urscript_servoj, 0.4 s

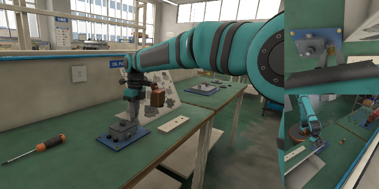R joints 30 15 87 0 78 146, 708 -368 87, 0 0 -100, 7 -100 0, 23. Camera 289 212 390, 53 -80 -28, -83 -56 4
servoj([0.5163, 0.2580, 1.5209, -0.0009, 1.3594, 2.5515])
rq_move(201)

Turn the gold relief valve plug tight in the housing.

servoj([0.5161, 0.2591, 1.5197, -0.0004, 1.3623, 1.7839])
rq_move(167)
